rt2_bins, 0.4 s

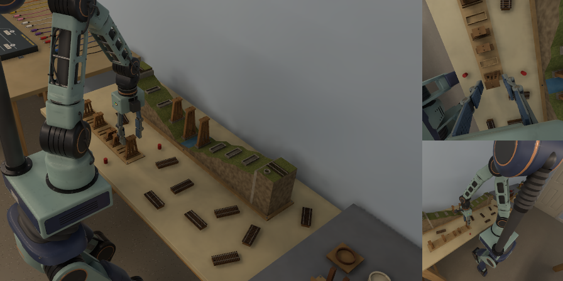R 322 149 96, 0 0 -100, 100 1 0, 54. Base. Camera -370 -1013 1112, 54 58 -61, 76 -65 6

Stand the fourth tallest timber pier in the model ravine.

0 128 128 128 128 128 128 229 128 128 128
